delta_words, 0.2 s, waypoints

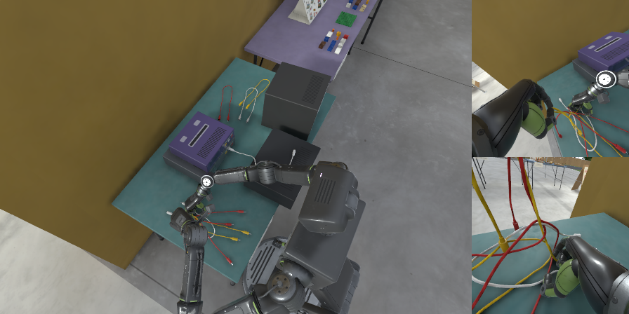R -206 1387 470, 12 89 -44, -96 -1 -28, 23, tips 16 20 106, 17 73 108, 7 43 74, -10 40 66, -21 39 60. L -196 1107 374, 7 96 26, 82 9 -57, 0, tips 17 -39 107, 19 -51 108, 7 -45 63, -10 -44 56, -22 -42 50. Base. Camera 1391, 0 86 51, 100 0 0

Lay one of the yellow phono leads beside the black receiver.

R right 4 down 5 near 1 tipnear 1 tipright 1 open 1t500500500i500500500m500500500r500500500l501499500 L up 1 open 1t503482488i504518486m500500500r500500500l500500500 B500500500
